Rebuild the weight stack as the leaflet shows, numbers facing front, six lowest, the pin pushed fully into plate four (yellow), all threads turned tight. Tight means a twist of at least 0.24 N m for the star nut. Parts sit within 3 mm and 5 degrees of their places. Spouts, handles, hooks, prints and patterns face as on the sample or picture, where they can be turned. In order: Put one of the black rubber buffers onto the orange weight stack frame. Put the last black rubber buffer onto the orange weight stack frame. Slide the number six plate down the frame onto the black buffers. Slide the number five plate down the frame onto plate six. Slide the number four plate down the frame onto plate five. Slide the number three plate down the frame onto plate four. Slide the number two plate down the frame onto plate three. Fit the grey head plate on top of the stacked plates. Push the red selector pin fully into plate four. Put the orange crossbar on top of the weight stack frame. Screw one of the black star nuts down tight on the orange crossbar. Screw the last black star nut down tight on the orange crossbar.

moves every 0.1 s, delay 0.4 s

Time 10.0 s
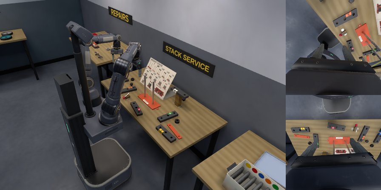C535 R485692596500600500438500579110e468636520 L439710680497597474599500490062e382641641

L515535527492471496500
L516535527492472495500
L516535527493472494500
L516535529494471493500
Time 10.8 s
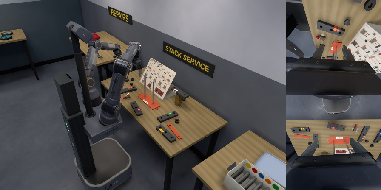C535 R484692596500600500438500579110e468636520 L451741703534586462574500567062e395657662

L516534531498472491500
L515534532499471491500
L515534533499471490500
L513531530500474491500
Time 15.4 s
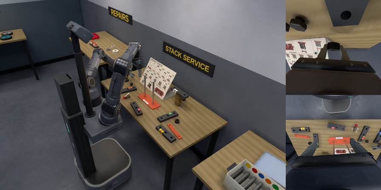C535 R484692596500600500438500579110e468636520 L475774732576564511486500599039e397682679

L517465458500514500500
L516466459500514500500
L516465459500514500500
L516464458500514500500
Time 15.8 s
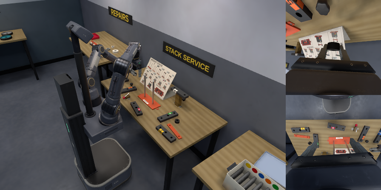C535 R484692596500600500438500579110e468636520 L482759715576565496505500600039e398670672

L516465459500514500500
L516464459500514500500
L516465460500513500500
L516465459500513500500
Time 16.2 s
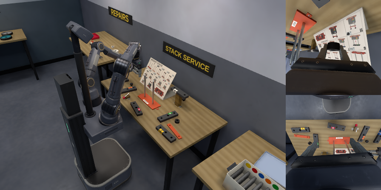C535 R484692596500600500438500579110e468636520 L488747700574565483522500597039e400663666

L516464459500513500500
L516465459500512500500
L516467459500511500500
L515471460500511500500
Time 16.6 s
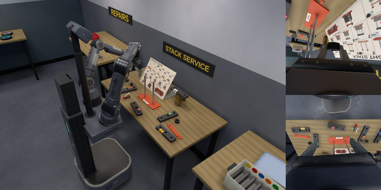C535 R485692596500600500438500579110e468636520 L495732683569565469541500591039e401656659

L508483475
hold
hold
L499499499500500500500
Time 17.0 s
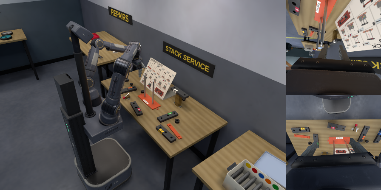C535 R485692596500600500438500579110e468636520 L502718666563565458556500583037e403652653

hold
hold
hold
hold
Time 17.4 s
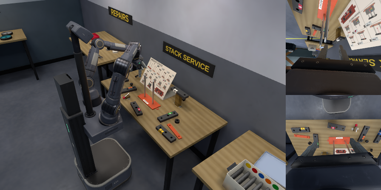C535 R485692596500600500438500579110e468636520 L504716663561565455559500581037e404651651

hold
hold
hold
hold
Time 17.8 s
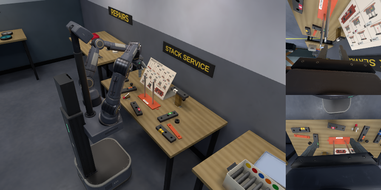C535 R485692596500600500438500579110e468636520 L504716662561566455559500581037e404650651

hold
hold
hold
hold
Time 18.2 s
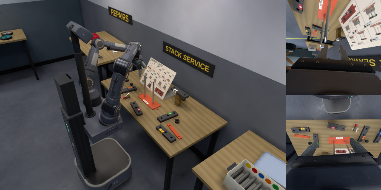C535 R485692596500600500438500579110e468636520 L504716662561566455559500581037e404650651

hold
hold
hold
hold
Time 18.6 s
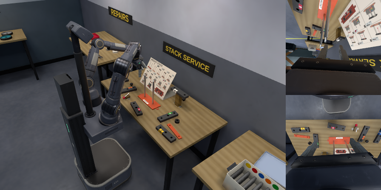C535 R485692596500600500438500579110e468636520 L504716662561566455559500581037e404650651

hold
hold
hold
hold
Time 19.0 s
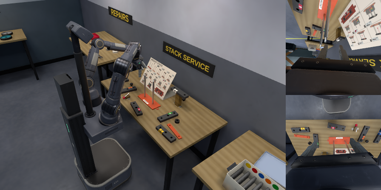C535 R485692596500600500438500579110e468636520 L504716662561566455559500581037e404650651

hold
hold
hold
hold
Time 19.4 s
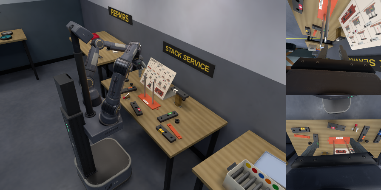C535 R485692596500600500438500579110e468636520 L504716662561566456559500581037e404650651

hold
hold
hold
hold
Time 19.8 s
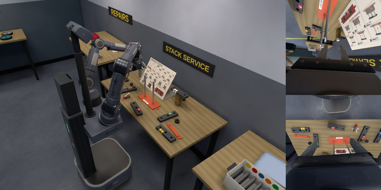C535 R485692596500600500438500579110e468636520 L504716662561566455559500581037e404650651

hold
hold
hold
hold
